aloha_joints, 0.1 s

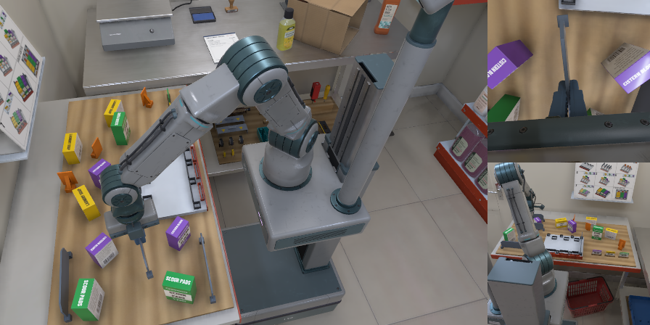R joints -44 29 -28 109 18 46 86, 503 172 103, 0 0 -100, -99 -16 0, 3. Torso joints 533. Base. Camera 379 640 918, -18 -62 -77, -97 23 4
[-0.760, 0.502, -0.495, 1.905, 0.321, 0.810, 1.502, 0.03, 0.533, 0.000, 0.000, 0.000]

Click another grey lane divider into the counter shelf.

[-0.691, 0.381, -0.489, 1.952, 0.232, 0.861, 1.277, 0.00, 0.533, 0.000, 0.000, 0.000]
